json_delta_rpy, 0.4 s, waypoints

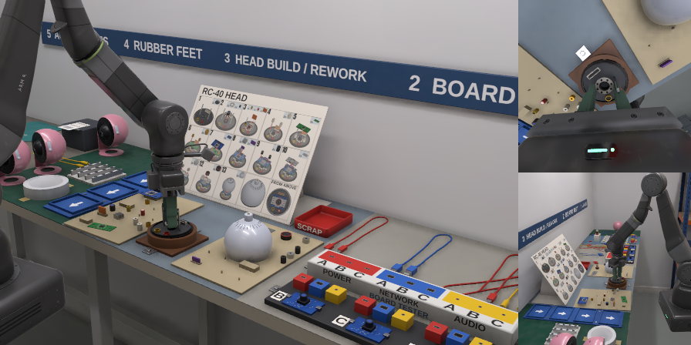R 397 -224 56, 0 -1 -100, -70 -72 1, 32. Base. Camera -630 -959 596, 84 43 -33, 45 -89 1

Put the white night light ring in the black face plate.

{"arm": {"position": {"x": -1.3, "y": 0.2, "z": -11.2}, "rotation": {"roll": 0.1, "pitch": 0.0, "yaw": 1.6}, "grip": 0.26}, "base": {"forward": 0.2, "left": 0.6, "turn_left": 0.0}}
